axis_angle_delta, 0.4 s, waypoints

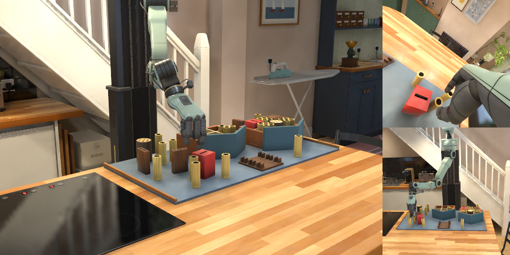R 693 -382 1072, 0 1 -100, 99 -13 0, 27, tips 20 24 149, 19 88 150, 8 53 89, -13 49 79. Base. Camera 1713 -1405 1494, -69 68 -25, 71 71 0

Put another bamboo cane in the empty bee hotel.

position: 0.6 -0.9 -1.1; rotation: -0.39 0.17 0.90 2.0; gripper: 2.7; thumb: -0.1 0.0 0.0; index: 0.0 -0.1 0.0; middle: 0.0 0.0 0.0; ring: 0.0 0.0 0.0
base: 0.0 0.0 0.0
